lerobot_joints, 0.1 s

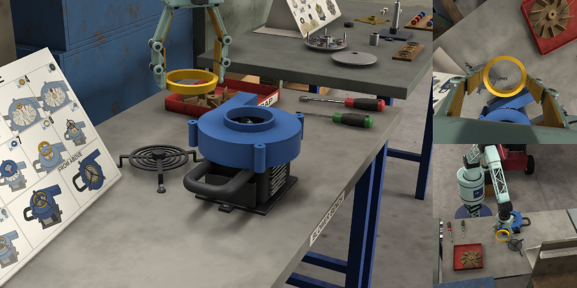R joints 16 41 92 0 47 52, 837 -236 175, 2 -1 -100, -93 -37 -1, 119. Torso joints 104. Base. Camera 817 1106 603, -3 -92 -40, -100 3 0
{"j1.pos": 16.2, "j2.pos": 40.6, "j3.pos": 91.7, "j4.pos": -0.4, "j5.pos": 46.6, "j6.pos": 52.2, "grip.pos": 68, "t1.pos": 103.7, "forward.pos": 0.0, "left.pos": 0.0, "turn_left.pos": 0.0}

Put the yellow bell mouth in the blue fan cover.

{"j1.pos": 13.7, "j2.pos": 37.4, "j3.pos": 95.9, "j4.pos": 0.1, "j5.pos": 46.8, "j6.pos": 54.4, "grip.pos": 62, "t1.pos": 103.6, "forward.pos": -0.1, "left.pos": 0.1, "turn_left.pos": 0.0}
